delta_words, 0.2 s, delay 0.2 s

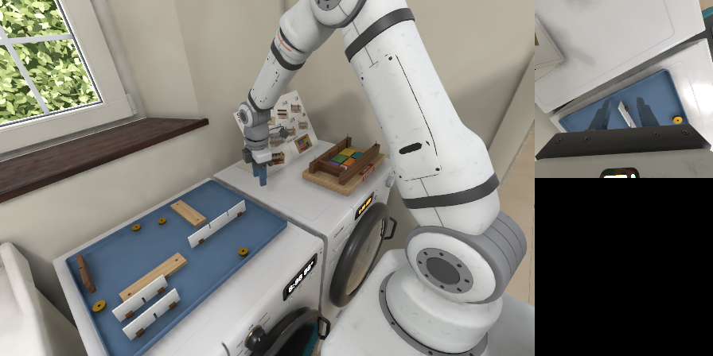R -56 431 671, -3 100 8, 41 9 -91, 45. Base. Camera 1424, -4 54 84, 100 7 0

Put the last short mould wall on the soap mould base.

R left 95 down 4 near 54 tipaway 1 ccw 22 tipleft 1 B500500500
